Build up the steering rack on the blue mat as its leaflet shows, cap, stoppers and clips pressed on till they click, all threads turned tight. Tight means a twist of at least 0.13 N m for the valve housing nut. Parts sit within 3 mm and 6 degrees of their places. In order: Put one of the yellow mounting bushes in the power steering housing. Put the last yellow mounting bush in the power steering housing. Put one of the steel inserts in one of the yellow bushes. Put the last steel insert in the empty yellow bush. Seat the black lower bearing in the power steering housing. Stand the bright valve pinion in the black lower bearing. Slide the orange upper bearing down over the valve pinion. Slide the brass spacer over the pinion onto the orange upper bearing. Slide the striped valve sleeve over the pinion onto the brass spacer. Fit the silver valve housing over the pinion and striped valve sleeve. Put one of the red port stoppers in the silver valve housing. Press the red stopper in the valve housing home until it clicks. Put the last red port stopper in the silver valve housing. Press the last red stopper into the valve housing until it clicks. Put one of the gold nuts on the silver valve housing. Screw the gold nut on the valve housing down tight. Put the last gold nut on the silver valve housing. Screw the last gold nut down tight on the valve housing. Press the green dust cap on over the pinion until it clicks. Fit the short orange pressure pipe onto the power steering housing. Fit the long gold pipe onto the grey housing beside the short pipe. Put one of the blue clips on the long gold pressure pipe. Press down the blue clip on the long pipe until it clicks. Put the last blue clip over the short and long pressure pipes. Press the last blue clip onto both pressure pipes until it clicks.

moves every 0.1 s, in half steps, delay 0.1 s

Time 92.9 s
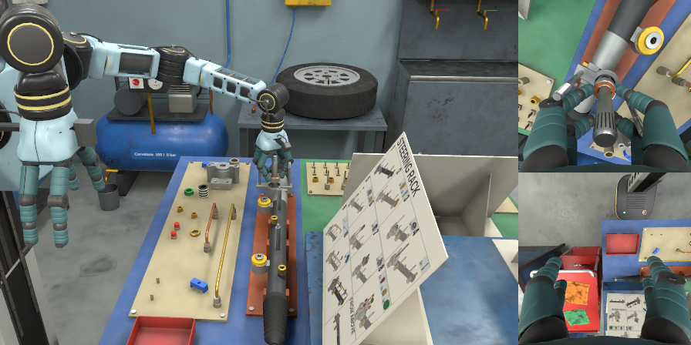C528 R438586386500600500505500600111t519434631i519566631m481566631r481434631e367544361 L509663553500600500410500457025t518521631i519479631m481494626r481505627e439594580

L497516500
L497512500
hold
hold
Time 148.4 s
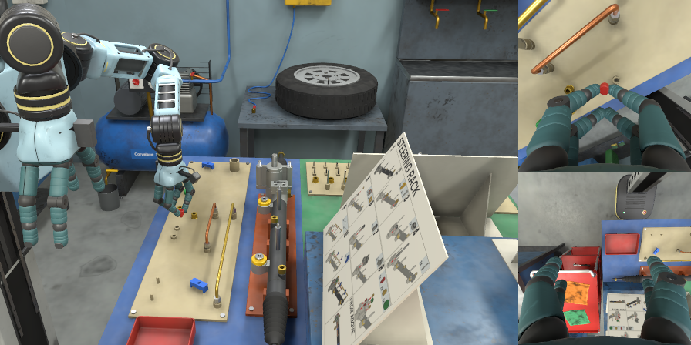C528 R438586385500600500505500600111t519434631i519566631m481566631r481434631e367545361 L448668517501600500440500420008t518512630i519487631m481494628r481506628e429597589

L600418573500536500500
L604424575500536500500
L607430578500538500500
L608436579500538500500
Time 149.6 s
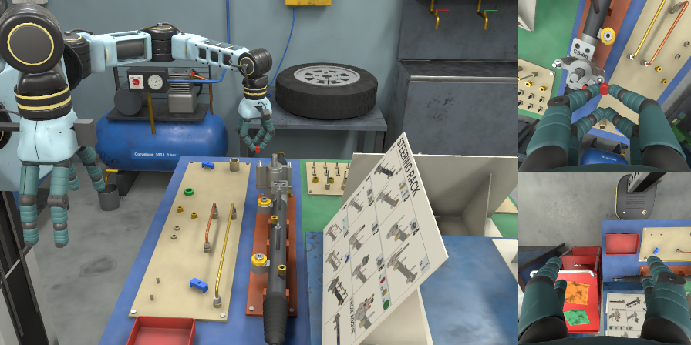C528 R438586386500600500505500600111t519434631i519566631m481566631r481434631e367544361 L500640553499600499405499469008t518512630i519487631m481494628r481506628e431582590

L595526566503534497500
L566564545503524497500
L537592527
L514600514
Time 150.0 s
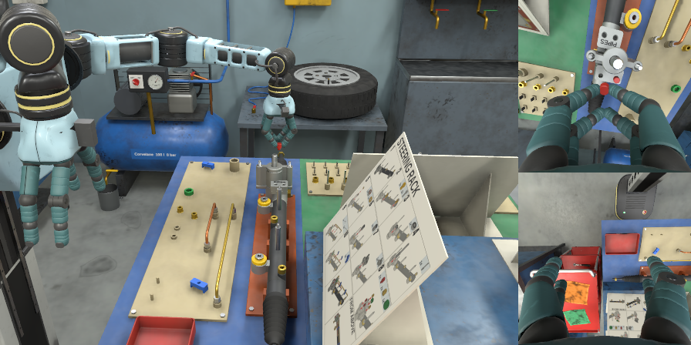C528 R439586386500600500505500600111t519434631i519566631m481566631r481434631e367544361 L514644563499600498401499485008t518512630i519487631m481494628r481506628e440583582

L502588507
L499560502
hold
hold
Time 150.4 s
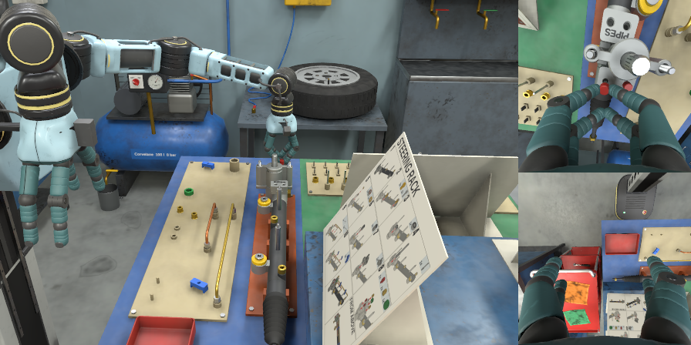C528 R438586386500600500505500600111t519434631i519566631m481566631r481434631e367545361 L516657564499600499401499487008t518512630i519487631m481494628r481506628e441588579

L496504499
hold
hold
hold
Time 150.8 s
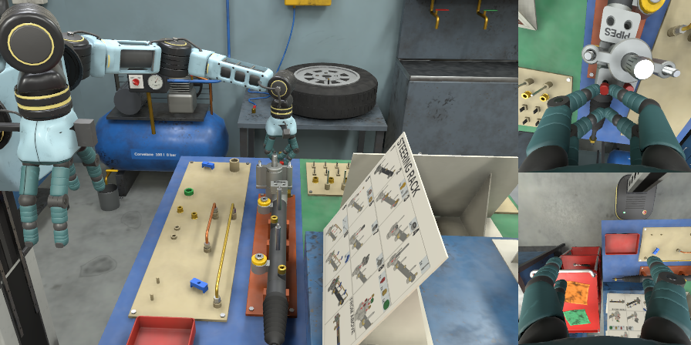C528 R438586386500600500505500600111t519434631i519566631m481566631r481434631e367544361 L515658564500600500401500487008t518512630i519487631m481494628r481506628e441589579

L497500500
L497502497
L497506497
L497510497
L497512500
L497512500
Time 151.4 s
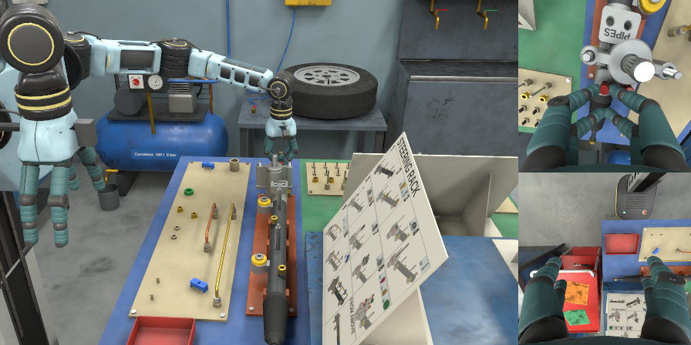C528 R438586386500600500505500600111t519434631i519566631m481566631r481434631e367544361 L515659564500600500401500487008t518512630i519487631m481494628r481506628e441589579

L497510500
Lt500488496i500522490
hold
hold
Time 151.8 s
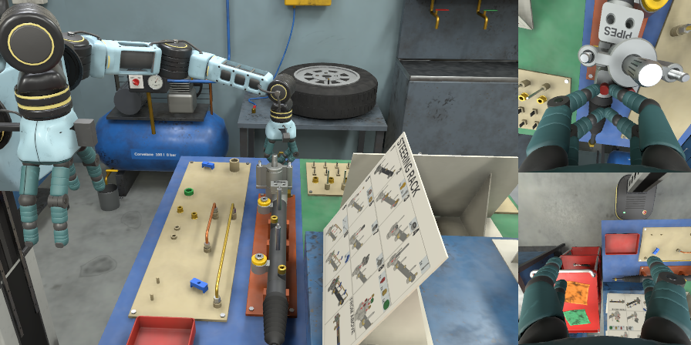C528 R438586386500600500505500600111t519434631i519566631m481566631r481434631e367544361 L515661564500600500401500487008t518512631i519488631m481494628r481506628e441590578

hold
L497498500t500488495i500519491m500511495r500489495
L497496500t500494498i500509497m500505498r500495498
L497492500t500501500i500499500m500499500r500501500
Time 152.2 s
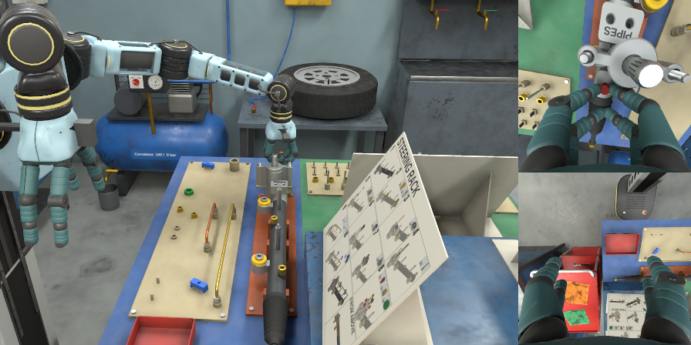C528 R438586386500600500505500600111t519434631i519566631m481566631r481434631e367544361 L515661564500600500401500487008t518512631i519488631m481494628r481506628e441590578

L497486500t500503500i500497500m500498500r500503500
L497480500t500505500i500496500m500496500r500504500
L497474500t500506500i500495500m500493501r500507501
Lt500504500i500496500m500491502r500508502
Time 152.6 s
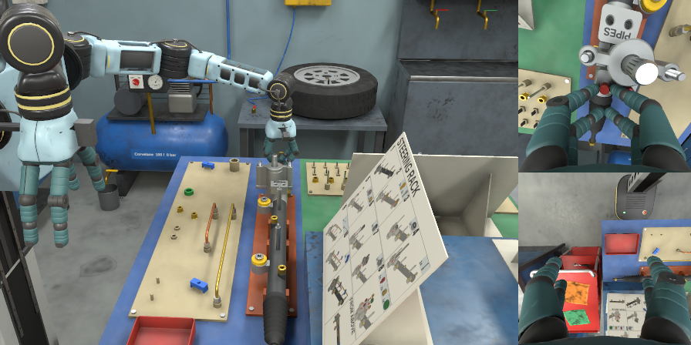C528 R438586386500600500505500600111t519434631i519566631m481566631r481434631e367544361 L515660564500600500401500487014t518515631i519485632m481492629r481508629e441589579

L497486500r500508502
Li500499499m500495501
Lt500499500m500497501
Lr500502500
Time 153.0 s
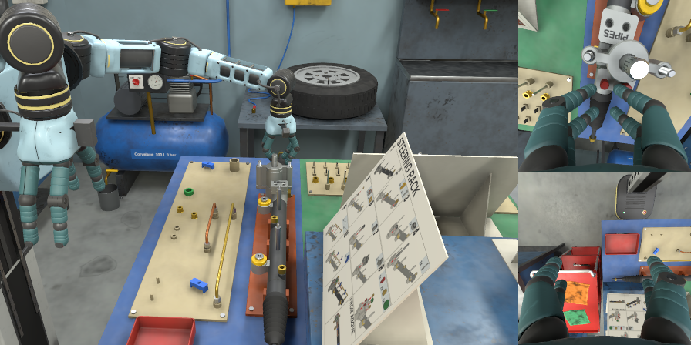C528 R438586386500600500505500600111t519434631i519566631m481566631r481434631e367544361 L515657564500600500401500487022t518519631i519481632m481484631r481516631e441589579

Lm500498500
Lt500494500i500505500m500505500r500495500
Li500504500r500496500
L497500500t500494499i500504500r500496500
Lt500494499i500504500m500505500r500495500
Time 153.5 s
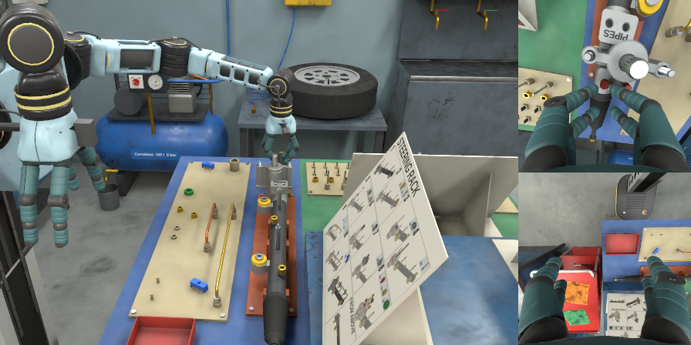C528 R438586386500600500505500600111t519434631i519566631m481566631r481434631e367544361 L515657564500600500401500487014t518514632i519484631m481485631r481515631e441588579

Lt500494500i500504500m500505500
Li500504500m500505500r500496500
Lt500496500i500504500m500505500r500495500
Lt500496500i500504500m500505500
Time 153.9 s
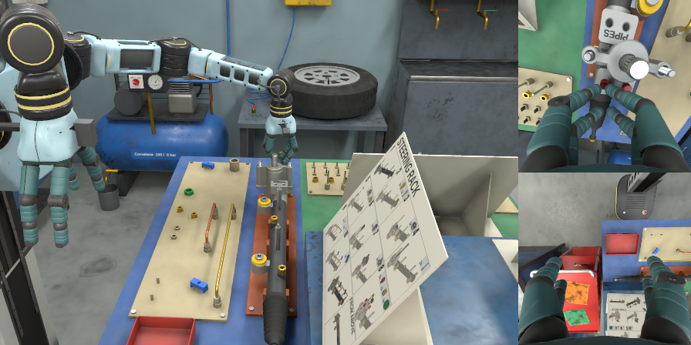C528 R438586386500600500505500600111t519434631i519566631m481566631r481434631e367544361 L515657564500600500401500487004t518508631i519488631m481491631r481511631e441589579

Li500504500m500504500r500495500
L497502500i500504500r500496500
L497506500i500505500
L497516500t500493497i500509496m500511495r500490496
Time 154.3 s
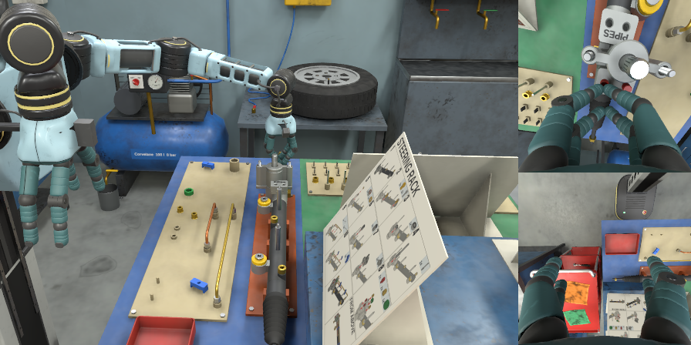C528 R438586386500600500505500600111t519434631i519566631m481566631r481434631e367544361 L515657564500600500401500487000t518505632i519491631m481494632r481507632e441589579

L497524500t500496498i500505497m500507497r500495497
L498528499t500495498i500505497m500507497r500494497
L500536500t500493497i500509496m500510495r500491495
Lt500492497i500511496m500511495r500489495
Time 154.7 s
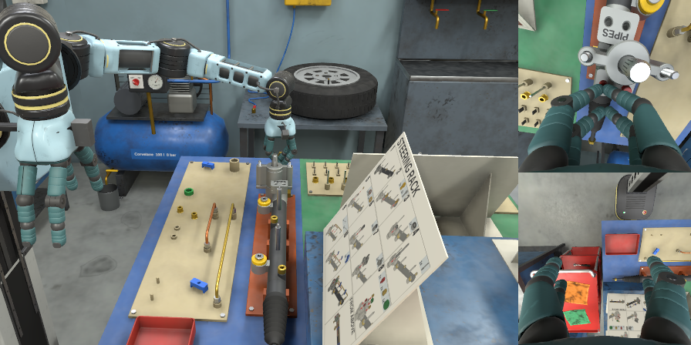C528 R438586385500600500505500600111t519434631i519566631m481566631r481434631e367544361 L515659563501600499401501487000t518504631i519491631m481494632r481507631e441589579

L502530501i500512495m500513494r500488495
L502516501t500491496i500514494m500514493r500487494
L502500501i500515494m500515493r500486493
L502490501t500490495i500516493m500516492r500485492
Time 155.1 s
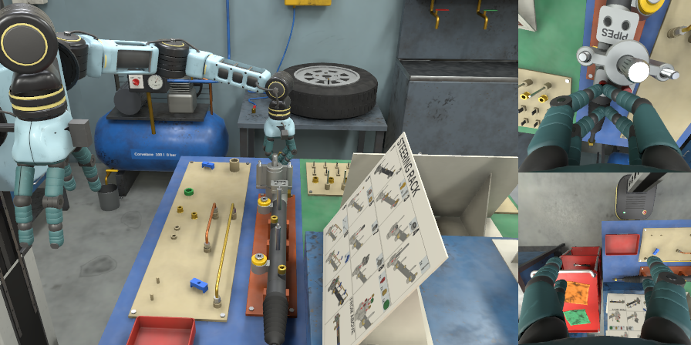C528 R437586385500600500505500600111t519434631i519566631m481566631r481434631e367544361 L515659563501600499401501487000t518504630i519491631m481495631r481506631e441590578

L502482501t500489495i500518492m500517491r500483491
L500482500t500488494i500518491m500518490
Lt500486493i500519490m500519489r500481490
Lt500489494i500517491m500518490r500482490
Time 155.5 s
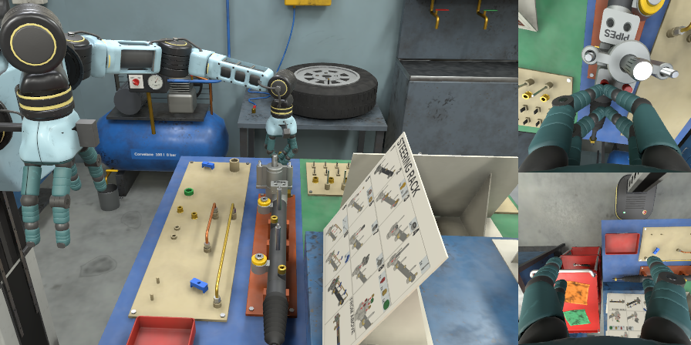C528 R439586386500600500505500600111t519434631i519566631m481566631r481434631e367544361 L516657563500600499401500487000t518504631i519493630m481495631r481506631e441589579

Lt500488494i500518491m500519489r500481490
Lt500487493i500519490m500520488r500480489
Li500520489m500521488r500479488
L497496500
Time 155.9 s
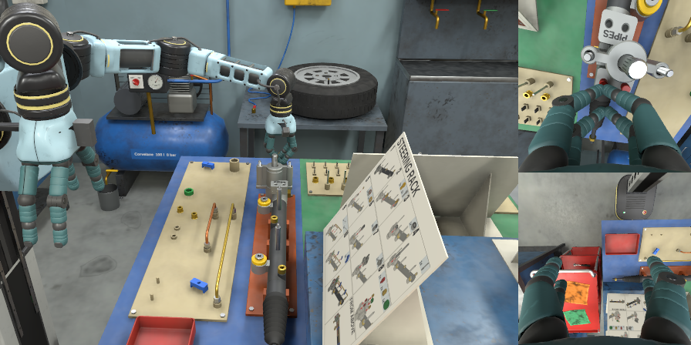C528 R438586385500600500505500600111t519434631i519566631m481566631r481434631e367544361 L515657563500600500401500487000t518503631i519493631m481496631r481506631e441588579

L490476497498498499500t500494496i500513493m500513492r500487492
L477456494498492499500t500507499i500498498m500496498r500503498
L443448488498478499500t500517500i500487500m500484500r500514500
L411454480500462500500t500516501i500485501m500483501r500515501
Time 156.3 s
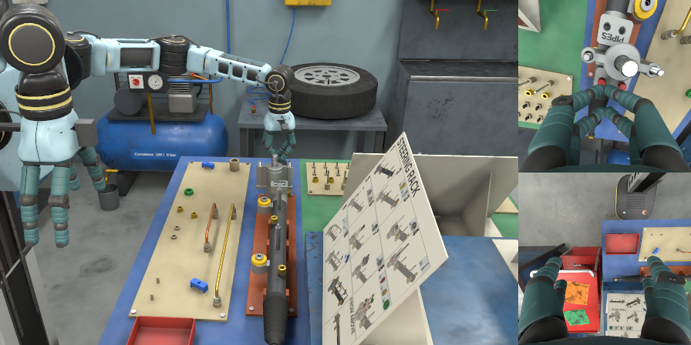C528 R439586386500600500505500600111t519434631i519566631m481566631r481434631e367544361 L514653563501600499401500485000t518507630i519493629m481494630r481508630e440587581

L382476474500450500500
L366498469500442500500m500494500
L358520466499440502500m500498500
L358532463497440503500i500499500r500501500
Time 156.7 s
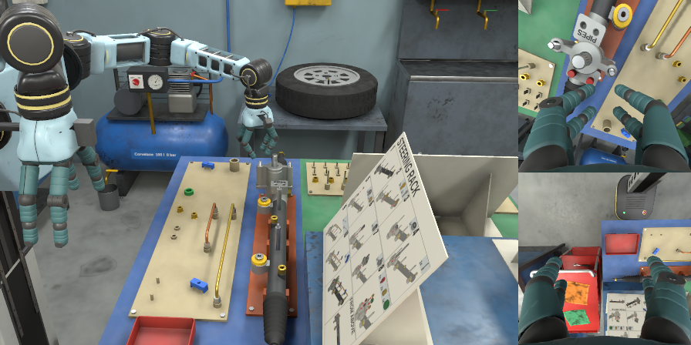C528 R438586386500600500505500600111t519434631i519566631m481566631r481434631e367544361 L499649560502600500407502464025t518521631i519479631m481479631r481520631e429585592

L358544463497440503500i500501500r500499500
L361550463497440503500i500501500r500499500
L364556462497440503500t500499500
L366560462497442503500
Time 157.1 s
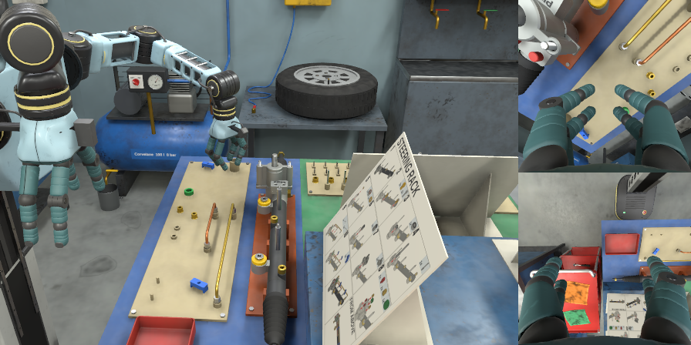C528 R438586386500600500505500600111t519434631i519566631m481566631r481434631e367544361 L475656553502600500426502433026t518521631i519479631m481479631r481521631e417585599

L368564463499442502500
L371566463499444502500
L375570464499446502500
L384572466499450502500
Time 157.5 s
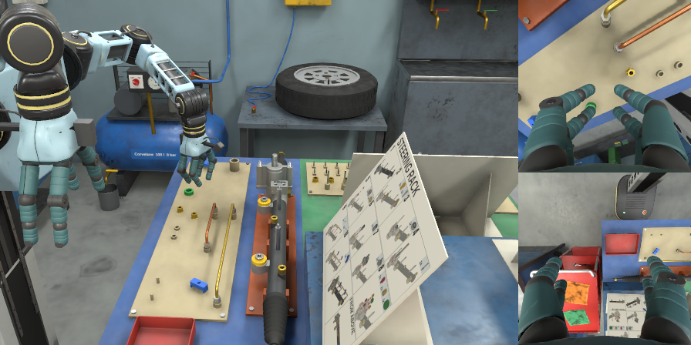C528 R438586386500600500505500600111t519434631i519566631m481566631r481434631e367544361 L456666548502600501450502414025t518520631i519480631m481479631r481520631e409586603

L404568472499458502500
L428558478499468502500
L457538486e507510495
hold
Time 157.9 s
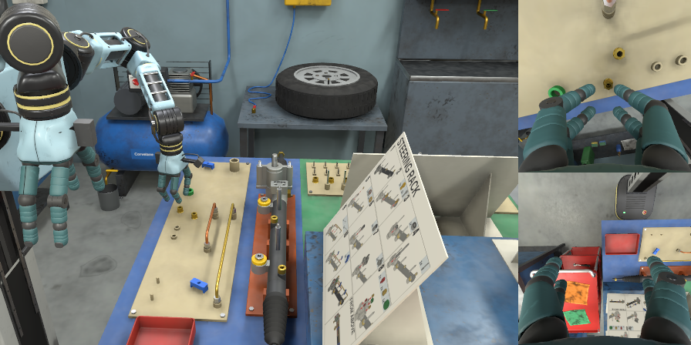C528 R438586386500600500505500600111t519434631i519566631m481566631r481434631e367544361 L441677544501600501470501405025t518520631i519480631m481479631r481520631e406589603

L491508498
hold
hold
hold
L498514499499496502500
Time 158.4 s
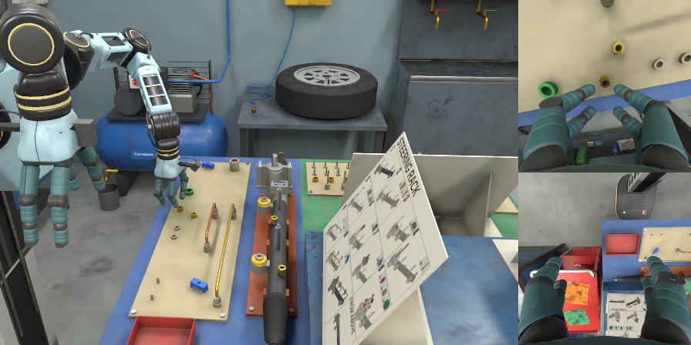C528 R439586386500600500505500600111t519434631i519566631m481566631r481434631e367544361 L440679543501600501472501404025t518520631i519480631m481479631r481520631e407589603

L498526499499494502500
L498534499499494502500
L498532499
L498522499
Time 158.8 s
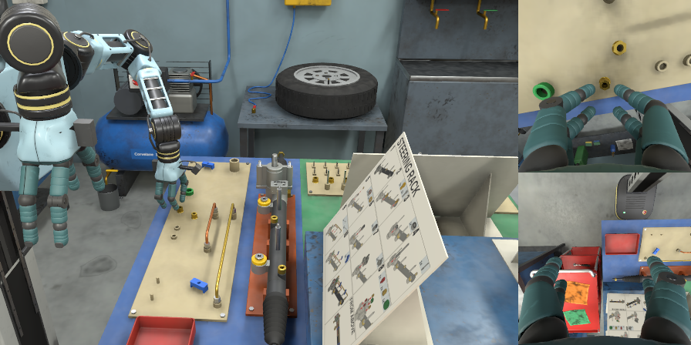C528 R438586386500600500505500600111t519434631i519566631m481566631r481434631e367544361 L440681543500600500474500403025t518520631i519480631m481479631r481520631e408590602

L497512500
hold
hold
hold
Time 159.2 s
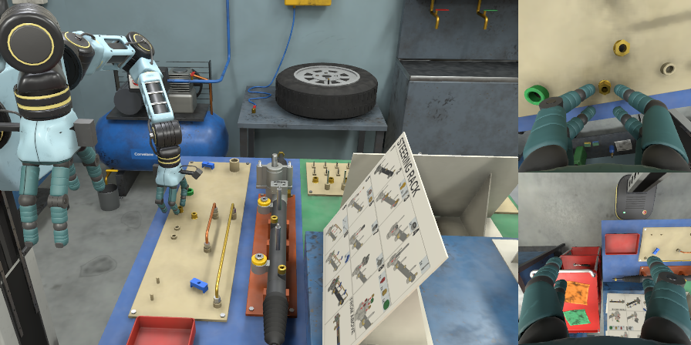C528 R438586386500600500505500600111t519434631i519566631m481566631r481434631e367544361 L440684543499600500475500403025t518520631i519480631m481479631r481520631e409592602

L500500500t500495500i500504500m500505500r500495500
L500502500
Lt500495500i500504500m500505500r500495500
Lt500495500i500504500m500505500r500495500
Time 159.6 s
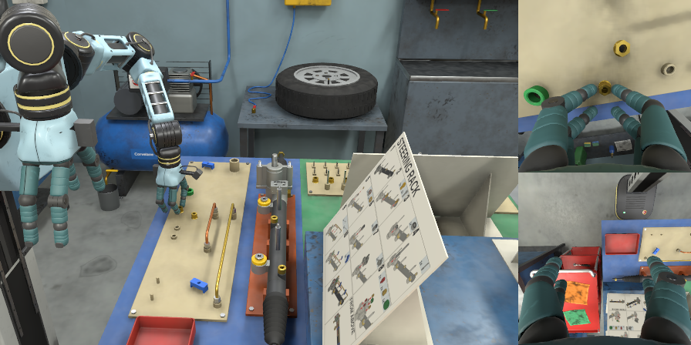C528 R438586386500600500505500600111t519434631i519566631m481566631r481434631e367544361 L440685543500600500475500403019t518517631i519482631m481482631r481517631e409592601

Lt500495500i500504500m500505500r500495500
Li500504500m500505500r500495500
Lt500497498i500505498m500505498r500495498
Lt500491496i500514494m500513494r500487494
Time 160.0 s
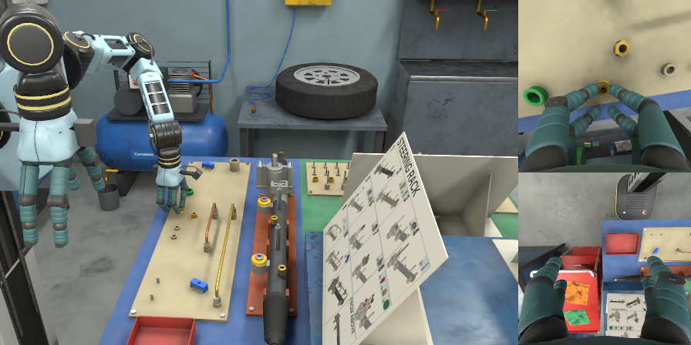C528 R438586386500600500505500600111t519434631i519566631m481566631r481434631e367544361 L440685543500600500475500403012t518513632i519484631m481487631r481512631e409592601

Lt500485493i500523489m500520489r500480489
Lt500484492i500524488m500520489r500480489
L497498500t500483492i500525487
L499492502500498500500
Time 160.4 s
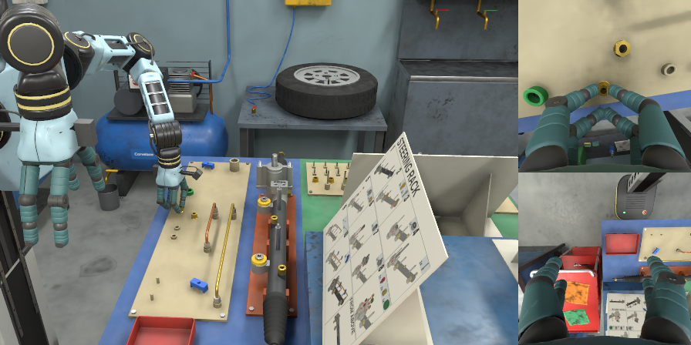C528 R438586386500600500505500600111t519434631i519566631m481566631r481434631e367544361 L440685543500600500475500403009t518511630i519486630m481494628r481505628e409592601

L504474501500494500500t500485493
L517454501500486500500
L540430501500472500500
L562416503500458500500
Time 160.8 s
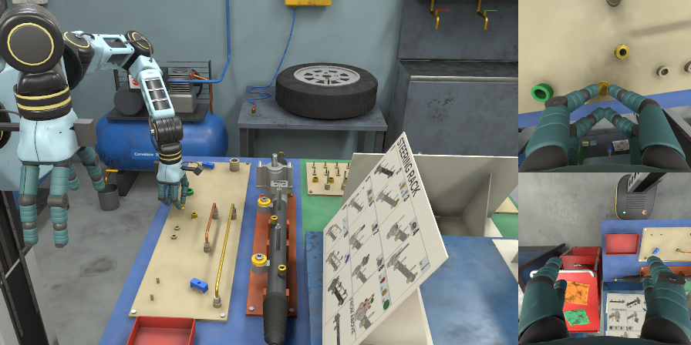C528 R438586386500600500505500600111t519434631i519566631m481566631r481434631e367544361 L441681543500600500479500402009t518511630i519486630m481494628r481505628e409591602

L583408502500444500500
L594410504500436500500
L603412503500432500500
L606416503500430500500
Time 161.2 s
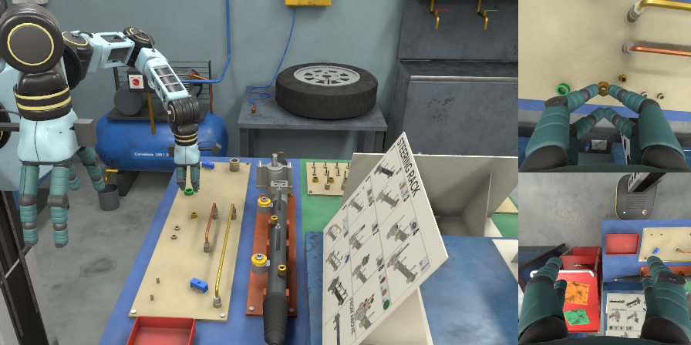C528 R438586386500600500505500600111t519434631i519566631m481566631r481434631e367544361 L454667543500600500508500400009t518511630i519486630m481494628r481505628e410588602

L610418504501428498500e554490477
L613422503501426498500e561486472
L617426504501424498500e566488466
L620432504501422498500
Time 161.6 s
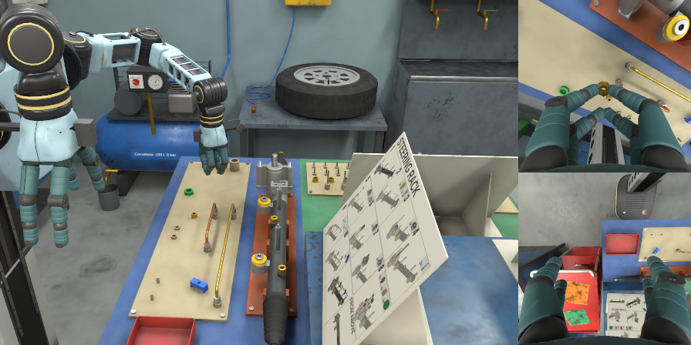C528 R438586386500600500505500600111t519434631i519566631m481566631r481434631e367544361 L469656544500600500541500409009t518511630i519486630m481494628r481505628e418586599

L623442506500422497500
L620454507500424497500
L599478508500438497500
L572500504501454498500
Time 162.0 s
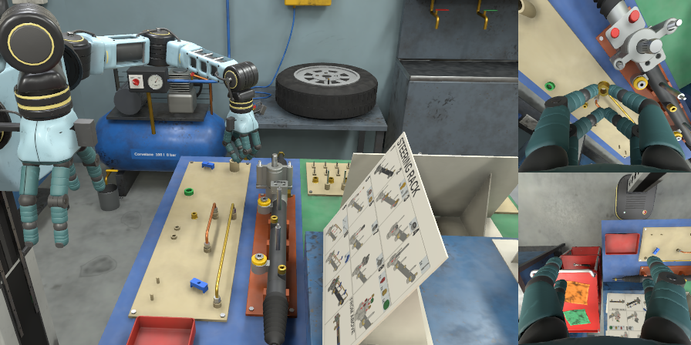C528 R439586386500600500505500600111t519434631i519566631m481566631r481434631e367544361 L491646545499600500578500437009t518511630i519486630m481494628r481505628e429586592

L542510503501472498500
hold
hold
hold
